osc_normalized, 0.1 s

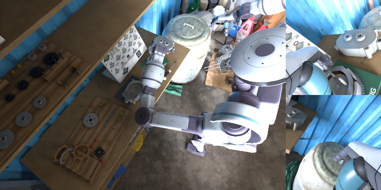R 299 -654 151, 0 0 -100, 94 -35 0, 119, tips 21 -14 152, 30 130 154, 6 130 155. L 675 -229 80, 1 0 -100, -73 69 -1, 119, tips 22 14 152, 33 -130 153, 9 -130 155. Base. Camera 327 560 1185, 23 -37 -90, -89 -45 -5

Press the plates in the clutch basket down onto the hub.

[0.000, 0.000, 0.000, 0.000, 0.000, 0.000, -1.00, 0.000, 0.000, 0.000, 0.000, 0.000, 0.000, 0.000, 0.000, 0.000, -0.007, 0.010, 0.000, 0.000, 0.000, 0.000, -0.99, 0.000, 0.000, 0.000, 0.000, 0.000, 0.000, 0.000, 0.000, 0.000, 0.000, 0.000, 0.000]
